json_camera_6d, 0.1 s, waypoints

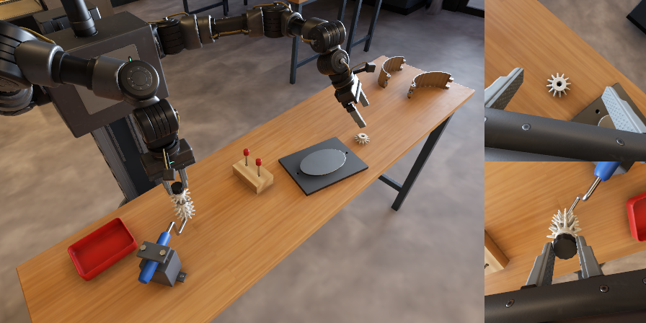R -165 61 757, 5 69 72, -87 39 -32, 31. L 405 -162 1005, 61 68 40, -35 69 -64, 110. Camera 747, -5 -69 -72
{"right": {"position": [-0.165, 0.061, 0.757], "rotation": [0.498, 0.610, -0.617, -0.866, 0.388, -0.316], "gripper": 0.031}, "left": {"position": [0.405, -0.162, 1.005], "rotation": [0.706, -0.253, -0.661, -0.351, 0.686, -0.637], "gripper": 0.110}}

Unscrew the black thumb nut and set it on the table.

{"right": {"position": [-0.164, 0.062, 0.754], "rotation": [0.951, 0.190, -0.245, -0.306, 0.696, -0.650], "gripper": 0.020}, "left": {"position": [0.406, -0.162, 1.005], "rotation": [0.707, -0.259, -0.658, -0.350, 0.680, -0.644], "gripper": 0.110}}
